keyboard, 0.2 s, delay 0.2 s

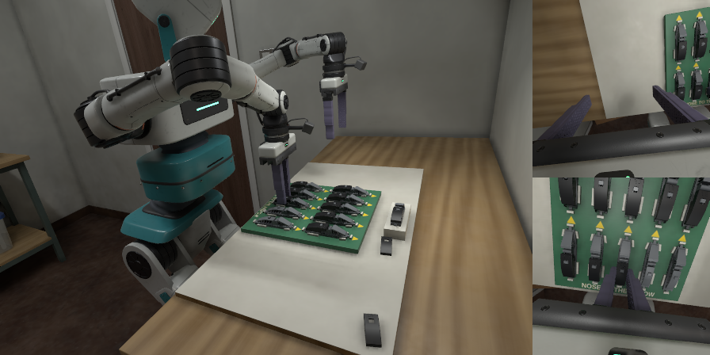R 3 378 779, 0 100 0, -46 0 -89, 21. L 200 262 1003, 0 100 0, -47 0 -88, 128. Base. Camera 426, -5 37 93, 99 12 0

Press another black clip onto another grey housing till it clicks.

R> f4 x21
